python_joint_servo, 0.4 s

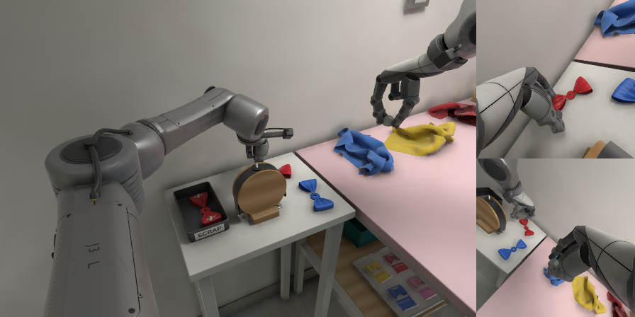R joints 129 107 -116 122 -91 60 -143, 495 -368 219, 0 0 -100, 100 5 0, 13, tips 16 35 134, 25 64 136, 7 65 136, -11 46 62. L joints 90 18 -79 60 -105 51 -148, 710 -170 44, -1 0 -100, -83 56 1, 19, tips 16 -26 122, 17 -75 124, 7 -47 80, -11 -43 71. Torso joints 575. Base. Camera 145 166 520, 75 -36 -56, -48 -88 -7
right.servo_j([2.246, 1.862, -2.028, 2.137, -1.591, 1.043, -2.488])
right.gripper.move(0.013)
right.move_thumb(0.016, 0.035, 0.134)
right.move_index(0.025, 0.064, 0.136)
right.move_middle(0.007, 0.065, 0.136)
right.move_ring(-0.011, 0.046, 0.062)
left.servo_j([1.575, 0.320, -1.386, 1.046, -1.825, 0.897, -2.585])
left.gripper.move(0.019)
left.move_thumb(0.016, -0.026, 0.122)
left.move_index(0.017, -0.075, 0.124)
left.move_middle(0.007, -0.047, 0.080)
left.move_ring(-0.011, -0.043, 0.071)
torso.move(0.575)
base.move(0.000, 0.000, 0.000)

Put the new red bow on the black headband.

right.servo_j([2.246, 1.861, -2.028, 2.137, -1.591, 1.044, -2.486])
right.gripper.move(0.000)
right.move_thumb(0.016, 0.043, 0.132)
right.move_index(0.025, 0.061, 0.135)
right.move_middle(0.007, 0.061, 0.134)
right.move_ring(-0.011, 0.046, 0.063)
left.servo_j([1.587, 0.246, -1.382, 0.958, -1.819, 0.889, -2.610])
